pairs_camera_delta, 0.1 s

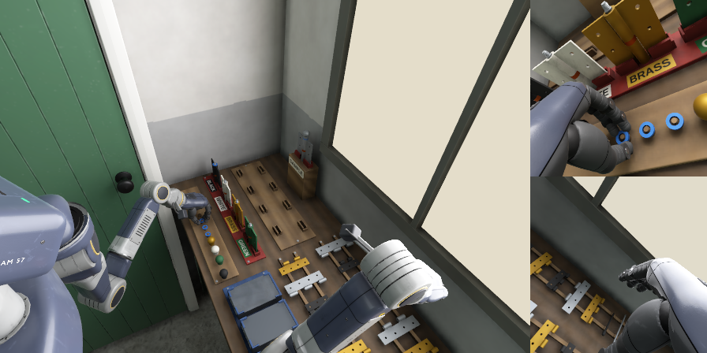R 256 234 612, 0 75 66, 83 -36 42, 96, tips 15 -12 123, 21 106 124, 4 106 125, -13 107 122, -28 104 102. L -228 156 1148, 3 74 67, -77 45 -46, 11, tips 15 -34 124, 23 -59 126, 6 -61 125, -10 -40 61, -21 -39 55. Base. Camera 1749, 0 -75 -66

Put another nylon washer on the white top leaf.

R: position x=+0 y=+0 z=+0 rotation rx=+0.1 ry=+0.0 rz=+0.0 thumb thumb_x=+0 thumb_y=+0 thumb_z=+0 | L: grip=-11 thumb thumb_x=+0 thumb_y=-6 thumb_z=-2 index index_x=-1 index_y=+4 index_z=-1 middle middle_x=+0 middle_y=+3 middle_z=-1 ring ring_x=+0 ring_y=+0 ring_z=-2 little little_x=+0 little_y=+0 little_z=-1 | base forward=+0 left=+0 turn_left=+0.0
